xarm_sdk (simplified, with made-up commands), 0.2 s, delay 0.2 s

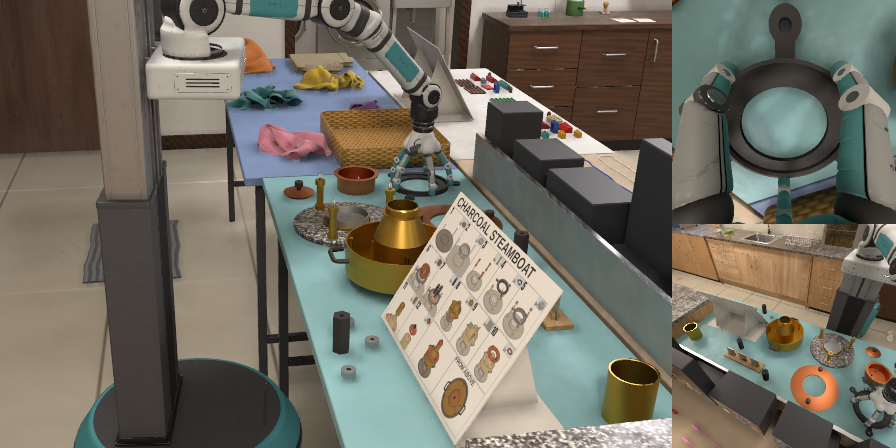R 648 318 17, -1 -1 -100, -24 97 -1, 158, tips 0 -88 147, 84 -28 147, 52 71 147, -51 70 147, -82 -27 147. Base. Camera 258 -1929 847, 6 92 -39, 100 -6 2
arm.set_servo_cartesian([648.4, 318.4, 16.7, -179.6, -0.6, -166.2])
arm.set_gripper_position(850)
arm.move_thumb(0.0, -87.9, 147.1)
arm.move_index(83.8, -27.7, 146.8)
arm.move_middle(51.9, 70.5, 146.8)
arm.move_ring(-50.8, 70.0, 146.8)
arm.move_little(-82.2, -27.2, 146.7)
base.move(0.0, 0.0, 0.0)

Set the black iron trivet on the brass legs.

arm.set_servo_cartesian([625.7, 289.6, 82.8, -179.8, -0.2, -164.2])
arm.set_gripper_position(774)
arm.move_thumb(0.0, -70.7, 151.5)
arm.move_index(55.7, -17.7, 152.5)
arm.move_middle(33.5, 46.8, 152.4)
arm.move_ring(-32.6, 46.2, 151.4)
arm.move_little(-53.8, -17.2, 151.6)
base.move(0.0, -0.1, 0.0)
